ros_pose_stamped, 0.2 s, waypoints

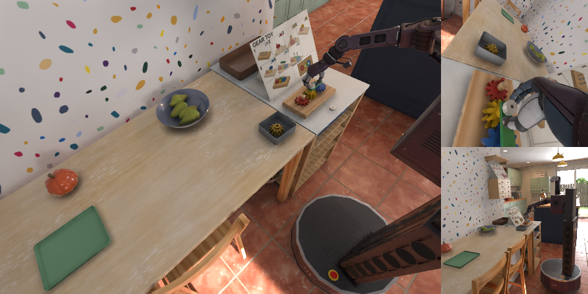R 566 -164 100, 0 0 -100, 43 90 0, 32, tips 12 17 104, 20 62 105, 6 62 105, -8 34 56, -17 32 50. Base. Camera 54 601 809, 54 -24 -81, -54 -83 -11
pose: {position: {x: 0.5656, y: -0.1641, z: 0.0995}, orientation: {x: 0.221, y: 0.975, z: -0.001, w: 0.001}}
gripper: {position: 0.0317}
thumb: {thumb_x: 0.0121, thumb_y: 0.0172, thumb_z: 0.1044}
index: {index_x: 0.0196, index_y: 0.0616, index_z: 0.1047}
middle: {middle_x: 0.0056, middle_y: 0.0616, middle_z: 0.1048}
ring: {ring_x: -0.0079, ring_y: 0.0338, ring_z: 0.0558}
little: {little_x: -0.0175, little_y: 0.0323, little_z: 0.0502}
base: {forward: 0.0000, left: 0.0000, turn_left: 0.000}

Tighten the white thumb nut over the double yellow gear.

pose: {position: {x: 0.5655, y: -0.1628, z: 0.0998}, orientation: {x: 0.005, y: 1.000, z: 0.004, w: 0.003}}
gripper: {position: 0.0267}
thumb: {thumb_x: 0.0121, thumb_y: 0.0222, thumb_z: 0.1044}
index: {index_x: 0.0196, index_y: 0.0586, index_z: 0.1047}
middle: {middle_x: 0.0056, middle_y: 0.0576, middle_z: 0.1048}
little: {little_x: -0.0173, little_y: 0.0323, little_z: 0.0503}
base: {forward: -0.0001, left: -0.0002, turn_left: 0.000}
